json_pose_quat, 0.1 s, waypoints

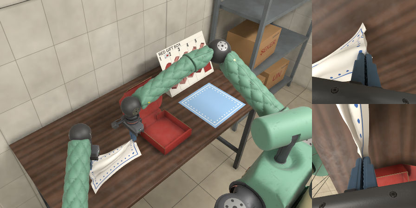R 644 231 166, 0 0 -100, 100 -3 0, 2. L 659 476 166, 0 0 -100, 73 68 0, 2. Base. Camera -81 777 1214, 53 -51 -68, -70 -72 0
{"right": {"position": [0.644, 0.231, 0.166], "rotation": [0.001, -0.719, -0.695, -0.001], "gripper": 0.002}, "left": {"position": [0.659, 0.476, 0.166], "rotation": [0.001, -0.398, -0.918, -0.001], "gripper": 0.002}, "base": [0.000, 0.000, 0.000]}

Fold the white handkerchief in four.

{"right": {"position": [0.642, 0.230, 0.180], "rotation": [0.002, -0.719, -0.695, 0.001], "gripper": 0.005}, "left": {"position": [0.659, 0.476, 0.180], "rotation": [0.003, -0.401, -0.916, -0.002]}, "base": [0.000, 0.000, 0.001]}
